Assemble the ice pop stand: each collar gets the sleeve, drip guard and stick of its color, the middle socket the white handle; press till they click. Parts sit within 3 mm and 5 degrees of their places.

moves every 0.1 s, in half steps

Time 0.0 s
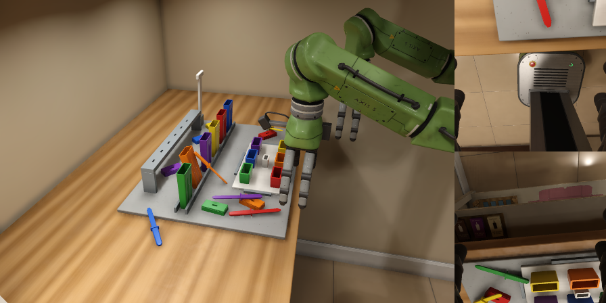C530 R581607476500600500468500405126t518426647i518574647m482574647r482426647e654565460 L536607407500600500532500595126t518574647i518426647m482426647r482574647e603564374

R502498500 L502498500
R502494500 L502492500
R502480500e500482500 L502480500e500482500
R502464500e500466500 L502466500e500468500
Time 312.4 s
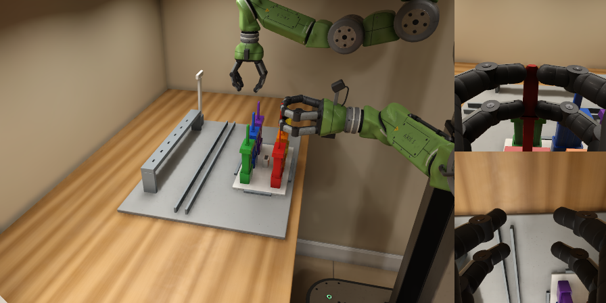C530 R517604546500600500597500475041t519472647i518529647m482528646r482471646e584554511 L529586445403498524524498597007t518512630i518489630m482488630r482512630e593570355

hold
L504520499
L504540499
L502552500500502502500
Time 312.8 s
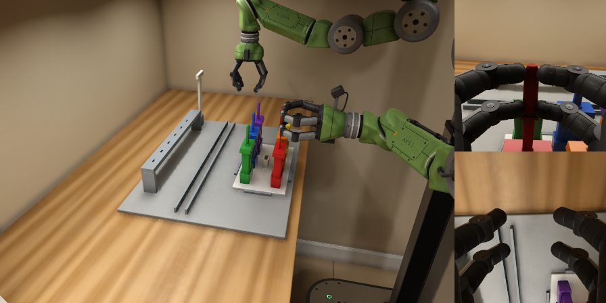C530 R517604546500600500597500475041t519472647i518529647m482528646r482471646e584554511 L529590445403498524524498597007t518512630i518489630m482488630r482512630e593571356

L502554500
L504544499500500500500
L504530499
L502518500
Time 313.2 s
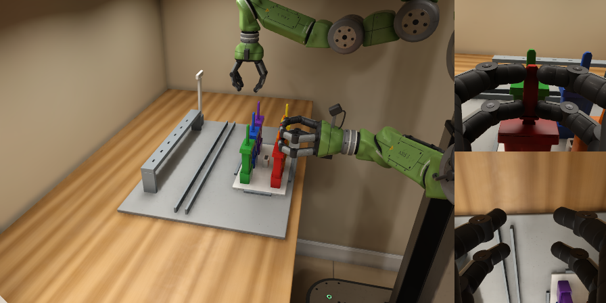C530 R517604546500600500597500475041t519472647i518529647m482528646r482471646e584554511 L530600445403497524524498597007t518512630i518489630m482488630r482512630e593573359

L502508500
L502502500
hold
hold
Lt500496498i500507496m500508496r500492495
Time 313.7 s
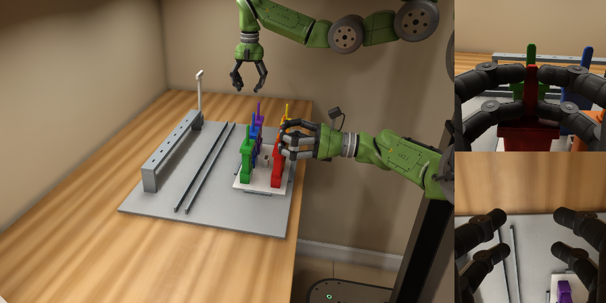C530 R517604546500600500597500475041t519472647i518529647m482528646r482471646e584554511 L530601445403498524524498597007t518512630i518489630m482488630r482512630e593573359

Lt500499500i500502499m500503499r500497499
Lt500501500i500499500m500499500r500501500
Lt500501500m500499500r500501500
Lt500502500i500498500m500498500r500502500
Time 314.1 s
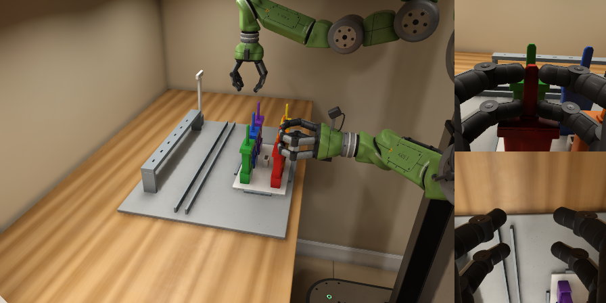C530 R517604546500600500597500475041t519472647i518529647m482528646r482471646e584554511 L530601445403498524524498597010t518514630i518488631m482486631r482514631e593573359

Lt500503500i500498500m500498500r500502500
Lt500504500i500496500m500497500r500503500
Lt500502500i500496500
hold
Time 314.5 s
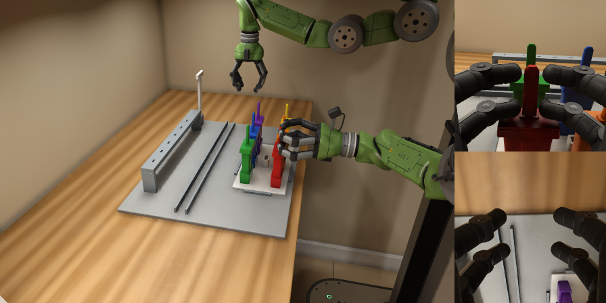C530 R517604546500600500597500475041t519472647i518529647m482528646r482471646e584554511 L530601445403498524524498597017t518517630i518484631m482484631r482516631e593573359

hold
L502500500
L498502500498500498500
L494502501495500497500
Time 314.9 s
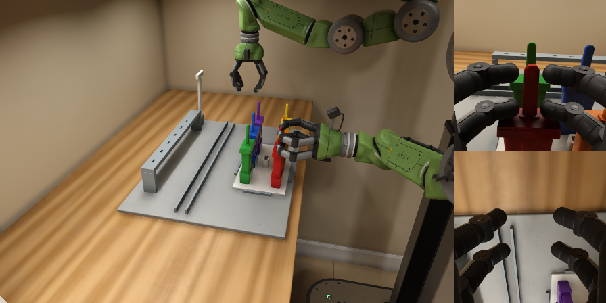C530 R517604546500600500597500475041t519472647i518529647m482528646r482471646e584554511 L529601445403499524524499597018t518517630i518483631m482483631r482517631e593573359

L496500501496500499500
hold
L502500500
hold
Lt500496500i500503500m500503500r500497500
Lt500494500i500505500m500505500r500495500
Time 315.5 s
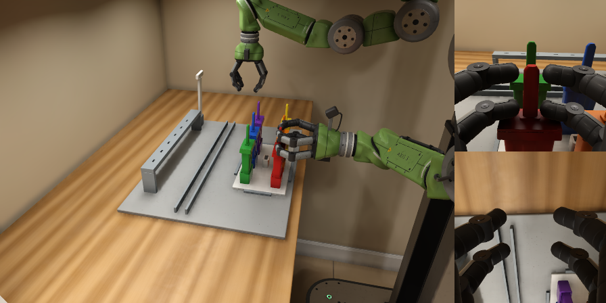C530 R517604546500600500597500475041t519472647i518529647m482528646r482471646e584554511 L528602446403500524524500597017t518516631i518483631m482483631r482517631e594573359

Li500505500m500505500r500495500
Lt500496500i500505500m500505500r500495500
Lt500499498i500504497m500505497r500496497
Lt500493495i500513492m500514492r500487492
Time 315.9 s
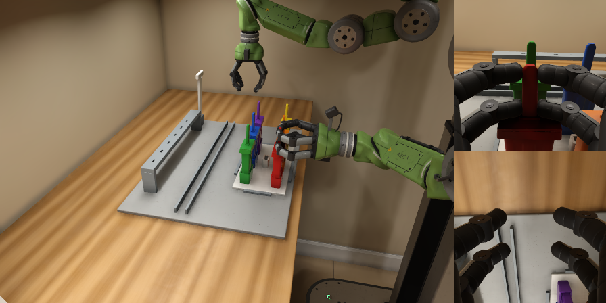C530 R517604546500600500597500475041t519472647i518529647m482528646r482471646e584554511 L528602446403500524524500597009t518512631i518487631m482487632r482513631e594573359

Lt500488491i500521485m500521485r500479485
Lt500486491i500522485m500522484r500478485
Li500520486
Li500520487m500521486
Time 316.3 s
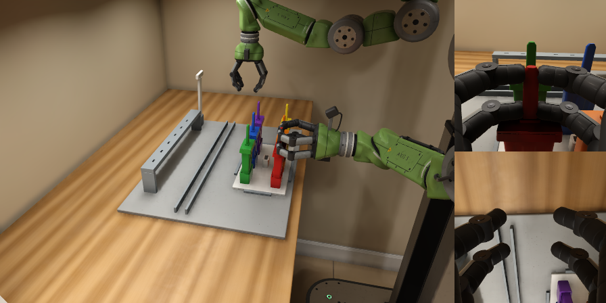C530 R517604546500600500597500475041t519472647i518529647m482528646r482471646e584554511 L528601446403500524524500597006t518511629i518489629m482489629r482512629e594573359

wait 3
L502500500
L502508500
L502518500
L502524498
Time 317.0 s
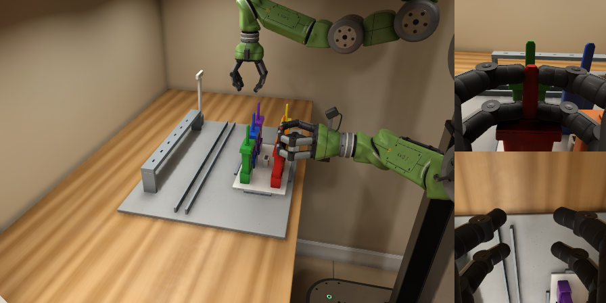C530 R517604546500600500597500475041t519472647i518529647m482528646r482471646e584554511 L528602446403499524524500597006t518511629i518489629m482488629r482512629e594573360

L501526496
L501526496
hold
L499514496
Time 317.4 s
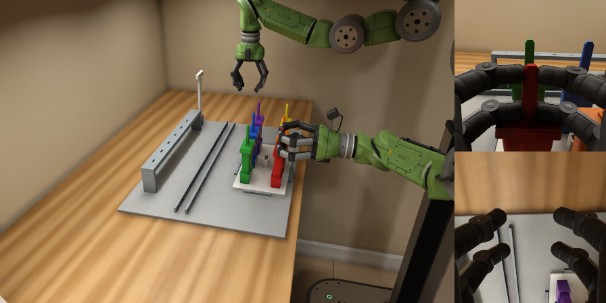C530 R518604546500600500597500475041t519472647i518529647m482528646r482471646e584554511 L529602446403499524524499597006t518511629i518489629m482488630r482511629e595573360

L499504494
L499504496
hold
hold
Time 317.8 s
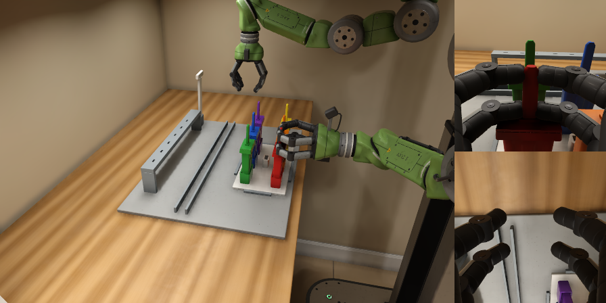C530 R517604546500600500597500475041t519472647i518529647m482528646r482471646e584554511 L528602446403500524524500597006t518511629i518489629m482488629r482512629e594573359

L503504495
L502498500
hold
hold
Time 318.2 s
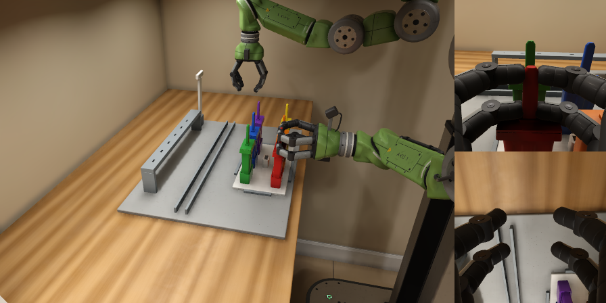C530 R517604546500600500597500475041t519472647i518529647m482528646r482471646e584554511 L528602446403500524524500597006t518511629i518489629m482488629r482512629e594573360

hold
hold
Ri500499500 Lt501488492i500519487m500521486r500480487
Rt500501500i500498500m500499500r500501500 L503502497t500494497i500510495m500511495r500489495
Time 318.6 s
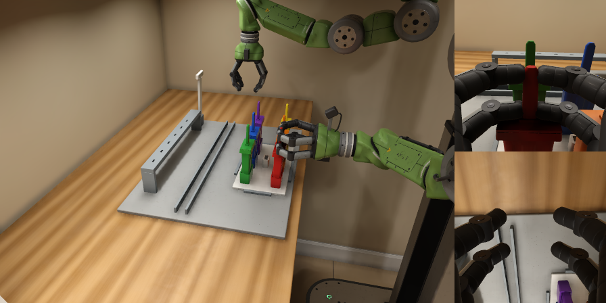C530 R517604546500600500597500475041t519472647i518529647m482528646r482471646e584554511 L528602446403500524524500597006t518511629i518489629m482488629r482512629e594573360

Rt500507498i500489497m500490498r500510498 L503504497t499500500i500501500m500501500r500499500
Rt500503500i500497500m500498500r500502500 L502504498t500501500i500499500m500499500r500501500
Rt500505499i500493498m500494499r500506499 Lt500501499m500499499
Rt500512497i500483495m500483495r500517495 Lt500502499i500499499m500499499r500501499
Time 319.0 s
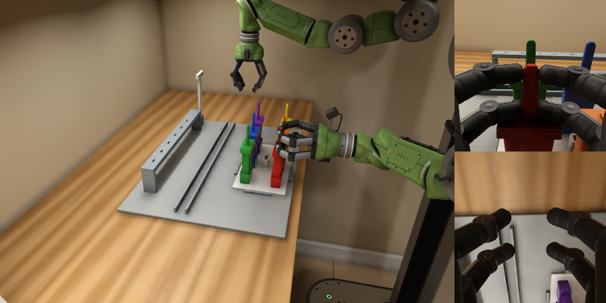C530 R517604546500600500597500475031t519476646i518523646m482523646r482476646e584554511 L528602446403500524524500597010t518513630i518487630m482486630r482514630e594573360

Rt500503499i500494499m500494499r500506499 Lt500503499i500498499m500498499r500502499
Rt500496502i500506502m500505502r500495502 Lt500507500i500493500m500494500r500506499
Lt500505501i500493501m500493500r500507500
Li500495501m500493501r500507501
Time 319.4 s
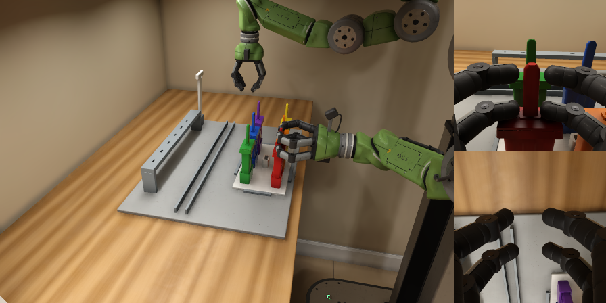C530 R517604546500600500597500475028t519477646i518521646m482521646r482479646e584554511 L528602446403500524524500597021t518519629i518482629m482482630r482518629e594573359

Li500498501m500494501
R502480500 L511498496m500496501r500504501
R502450500496500501500 L527494492t501500500r500503501
R500418500489500504500 L533474493499500494500m500499501
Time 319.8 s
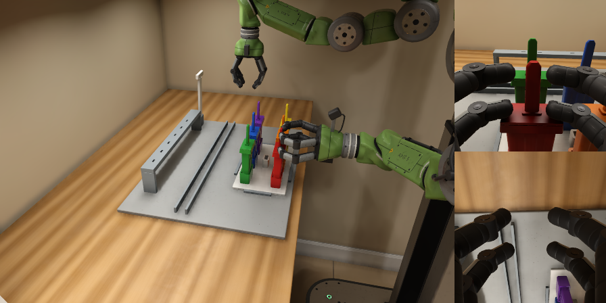C530 R517599546500600498597500475032t519476647i518524646m482524647r482476647e584552512 L531602445403500524524500597024t518520630i518480630m482477631r482523630e591573358

R494394499481500506500 L525448495497500484500m500502500r500498500
R466406495475500507500e466430532 L518420490490498465500m500503500r500497500e486484485
R428440487471498508500 L513398485485498440500e513464466
R415474484473498508500 L499416478484500434500m500502500
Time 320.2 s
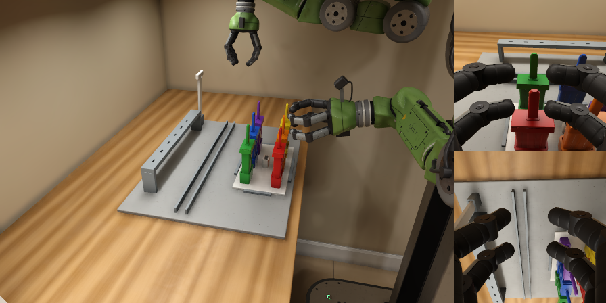C530 R509581544495598481597501476032t519476647i518524646m482524647r482476647e576539518 L535587442407528522523500597024t519520630i518480630m482479631r482521631e588567352

R426496487481500508500 L478460472486500446500
R438512489485500507500 L465492469488500453500
R442510488485500507500 L462498467490500455500
R442510486485500507500 L458506468490500453500
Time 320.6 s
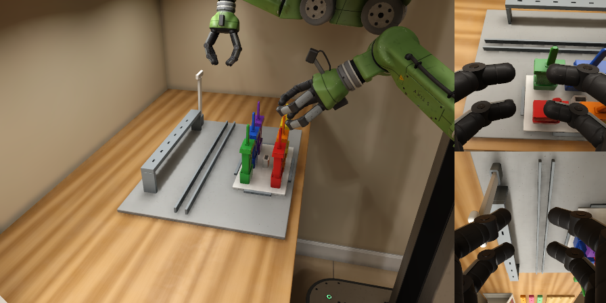C530 R493582541491594468597501476032t519476647i518524646m482524647r482476647e565537524 L529583435424563517523501597024t519520630i518480630m482480631r482520631e614566361

R440512486487500507500 L452514467489502449500
R438514489489502506500 L448516468488502445500
R449518491491502504500 L448518466486502446500
R463520492495500503500 L452518465487500448500
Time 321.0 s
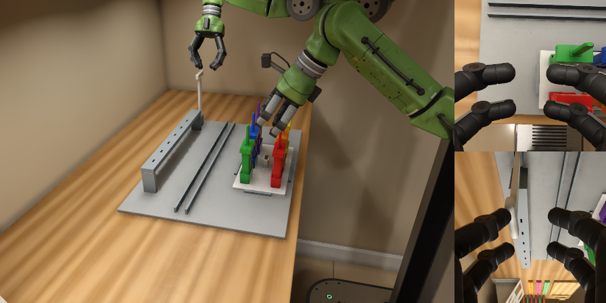C530 R481584539488591459597502476032t519476647i518524646m482524647r482476647e556535527 L518587429455589511524500597024t519520630i518480630m482480631r482520631e607569392

R474518491497500503500 L454516465487500448500
R484512491 L451516463489500449500
L442522457490500455500
L434528449490500463500
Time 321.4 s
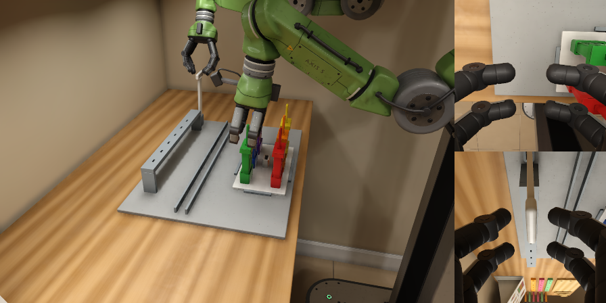C530 R476587538488590458597502476032t519476647i518524646m482524647r482476647e553534528 L507592421491599503524499597024t519520630i518480630m482480631r482520631e583559401

R504500499 L424534441493500479500
L419538438
L421540439
L431536445
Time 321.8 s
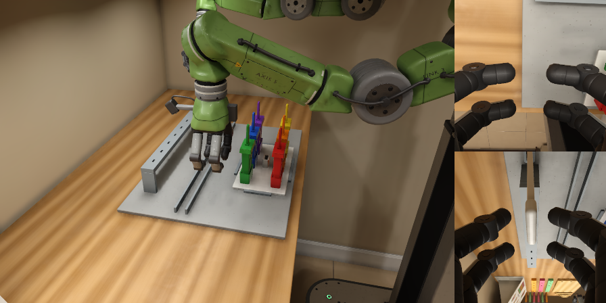C530 R476588538487590458597503476032t519476647i518524646m482524647r482476647e553534528 L490600408501600501524499597024t519520630i518480630m482480631r482520631e564557401

L446528456
L463520469
L483512485
L497504497
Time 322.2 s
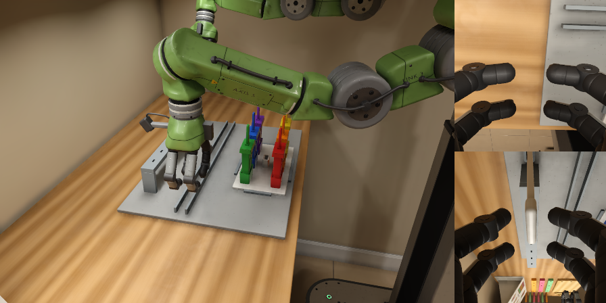C530 R476587538487590458597503476032t519476647i518524646m482524647r482476647e553535528 L481604400501600501524499597024t519520630i518480630m482480631r482520631e556557399

hold
hold
hold
R502500498t500502500m500499500r500501500
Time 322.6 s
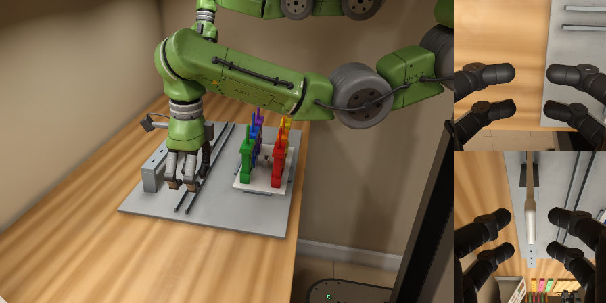C530 R476587538487590458597503476032t519476647i518524646m482524647r482476647e553534528 L481604401500600500524500597024t519520630i518480630m482480631r482520631e557558400

R501510494t500506500i500495500m500495500r500505500
R502518491
R502520491t500506500i500495500m500495500r500505500
R501516494500502502500t500506500i500495500m500495500r500506500
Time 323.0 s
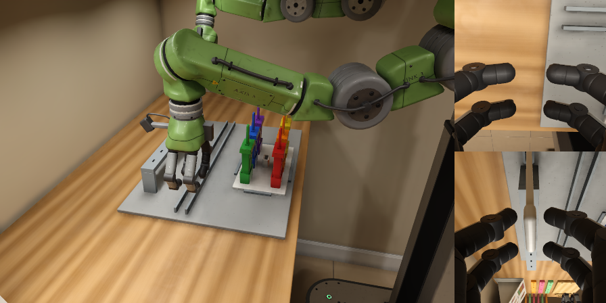C530 R476591537488590458597502476022t519482647i518520647m482520647r482480647e553536527 L481604401500600500524500597024t519520630i518480630m482480631r482520631e557558400

R502508498t500506500i500495500m500495500r500505500
R504502499500500500500t500506500i500495500m500495500r500506500
Rt500506500i500495500m500495500r500506500
Rt500506500i500495500m500495500r500506500
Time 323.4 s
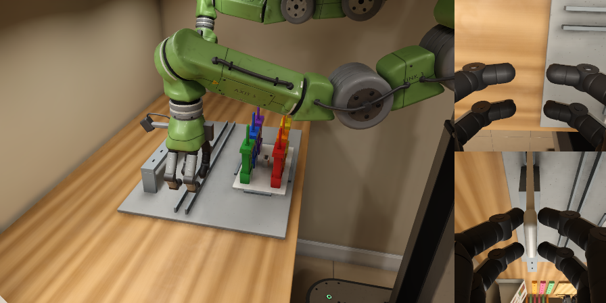C530 R476592537487590458597503476009t519489647i518514647m482514647r482487647e553537527 L481604401500600500524500597024t519520630i518480630m482480631r482520631e557558400

Rt500506500i500495500m500495500r500506500
Rt500501500i500499500m500499500r500506500
R504486499t500513493i500483492m500482491r500517491
R503472497t500524485i500467480m500466479r500532479
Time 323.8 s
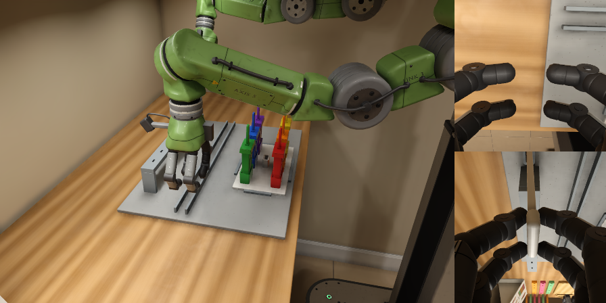C530 R476591537487590458597503476004t519492647i518512647m482512647r482491647e553537527 L481604401500600500524500597024t519520630i518480630m482480631r482520631e557558400

R502460498t500532477i500456467m500455466r500542466
R507458494t500530479i500457468m500456468r500541469
R522470477m500457468
R539484455t500529480r500540470
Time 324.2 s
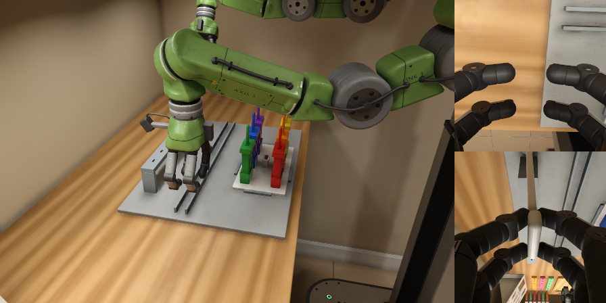C530 R478584535487590458597503475001t519495646i518512646m482511646r482492646e555536526 L481604401500600500524500597024t519520630i518480630m482480631r482520631e557558400

R557490431
R570488415
R577486410
R574486408
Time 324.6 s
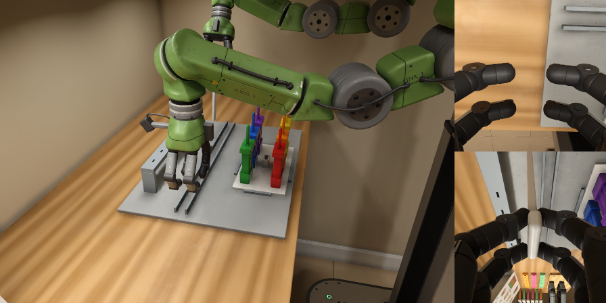C530 R491581518486590459597504475001t519495646i518512646m482511646r482492646e569546515 L481604401500600500524500597024t519520630i518480630m482480631r482520631e557558400

R568488406
R557490402497498497500
R535494396
R511498391
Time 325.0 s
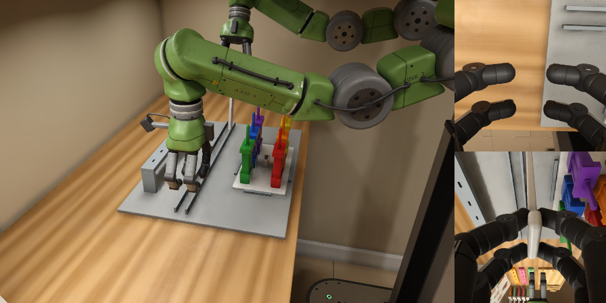C530 R503579497487590458597503475001t519495646i518512646m482511646r482492646e580552504 L481604401500600500524500597024t519520630i518480630m482480631r482520631e556558400

R494498387
R482498387
R478498386
R480498388498500498500
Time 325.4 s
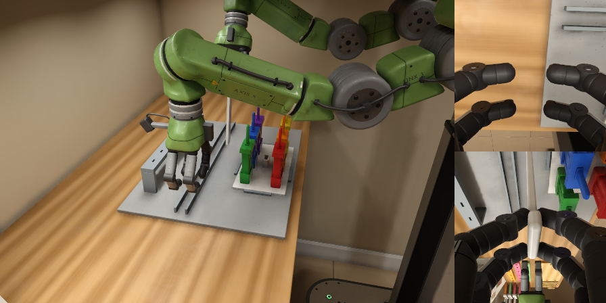C530 R499579472488590458597502476001t519495646i518512646m482511646r482492646e577555496 L481604401500600500524500597024t519520630i518480630m482480631r482520631e556558400

R480498388
R480498390
R491498390
R508498394
